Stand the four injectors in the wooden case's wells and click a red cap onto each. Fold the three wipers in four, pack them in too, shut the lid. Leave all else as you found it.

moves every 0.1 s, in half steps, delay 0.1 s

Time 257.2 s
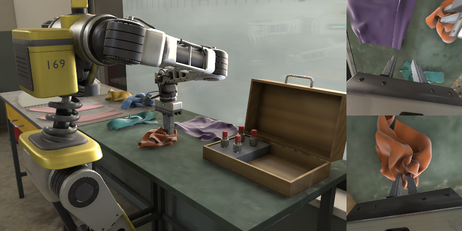C516 R493609552500600500439500579015e527536492 L494589595500600500417500444040e424519604

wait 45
R500500500500500500515
hold
hold
hold
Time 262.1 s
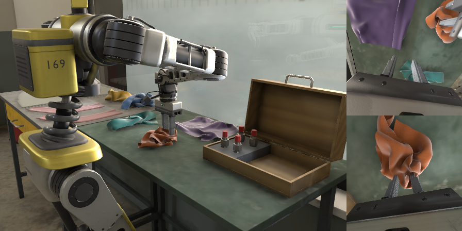C516 R493609552500600500439500579030e527536492 L494589595500600500417500444040e424519604

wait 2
R500490500
R499476499
R500464500
R501458499
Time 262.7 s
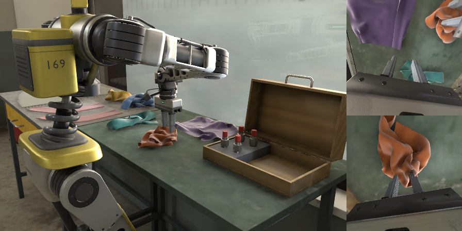C516 R493605552500600500438500579030e528533491 L494589595500600500417500444040e424519604

R500458497500494500500
R498466493500488500504
R498478490500484500500
R498490487500480500500
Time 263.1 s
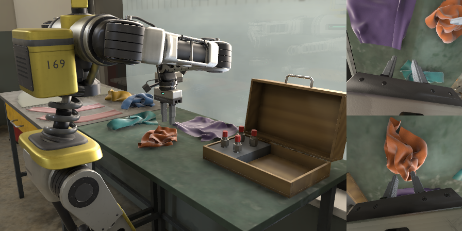C516 R493597551500600500433500574034e530529490 L494589595500600500417500444040e424519604

R498494487500478500500
R498494487500478500500
R501494487500478500500
R499494486500478500500
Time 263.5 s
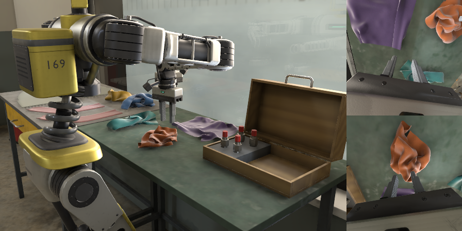C516 R493596548500600500421500562034e531528489 L494589595500600500417500444040e424519604

R498494487500478500500
R498494487499478499500
R498494487499478499500
R498492487499478501504
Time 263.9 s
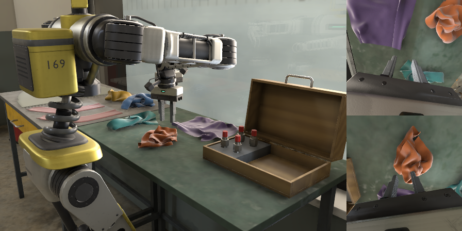C516 R492594545501600500412501547034e532527487 L494589595500600500417500444040e424519604

R499492486499478501500
R499494486500478500500
R498494487500478500500
R498494487500478500500
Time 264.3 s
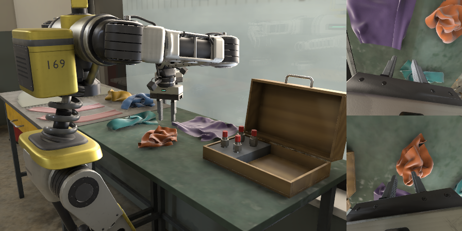C516 R492593542500600500405500532038e534526485 L494589595500600500417500444040e424519604

R500494489500478500500
R499494486500478500500
R498492487500478500500
R498492487500478500500
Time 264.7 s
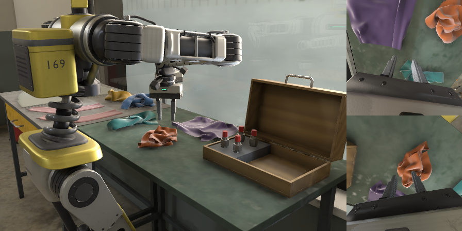C516 R492591540500600500401500515038e535524484 L494589595500600500417500444040e424519604

R500494489500478500500
R499494486500478500504
R498494487499478501500
R498494487499478501500
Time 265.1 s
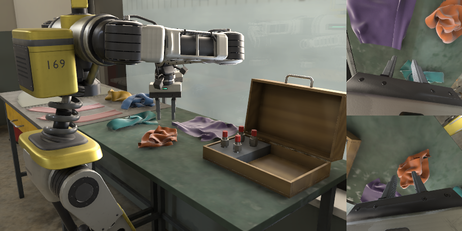C516 R491590537500600500400500498042e536523482 L494589595500600500417500444040e424519604

R498494487500478500500
R498494487500478500500
R500494489500482500500
R500494492500486500500
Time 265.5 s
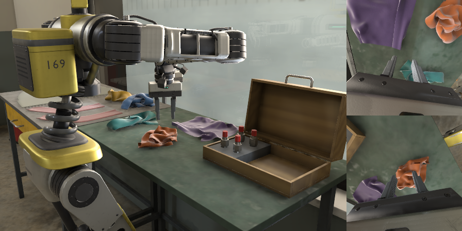C516 R491589534500600500402500483042e537522480 L494589595500600500417500444040e424519604

R500496494500488500503
R500498494500492500500
R500498497500496500495
hold
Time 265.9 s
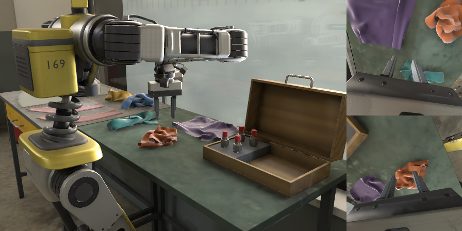C516 R491588533500600500403500476040e538521479 L494589595500600500417500444040e424519604

hold
hold
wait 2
R496502499500504500500
R493504499500510500504
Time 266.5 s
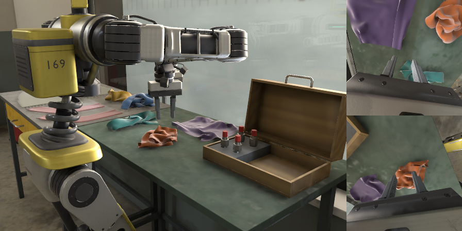C516 R491588533500600500403500477040e538521480 L494589595500600500417500444040e424519604

R490506499500514500500
R486506498500518500500
R483508498500524500497e492498514
R482508499500526500500e492498514
